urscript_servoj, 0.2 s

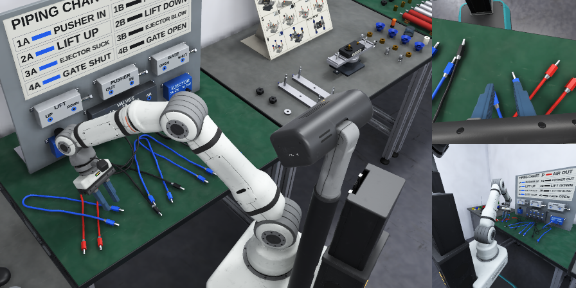R joints -17 36 88 7 85 -167, 518 169 68, -50 -2 -87, -2 100 -1, 28. Torso joints 350. Base. Camera -219 809 1222, 37 -62 -69, -83 -55 4
servoj([-0.2949, 0.6344, 1.5376, 0.1294, 1.4772, -2.9072])
rq_move(189)
set_torso([0.350])
set_base([0.000, 0.000, 0.0000])

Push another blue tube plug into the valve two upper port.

servoj([-0.3298, 0.6535, 1.5325, 0.0949, 1.4705, -2.9657])
set_base([0.000, 0.000, -0.0002])
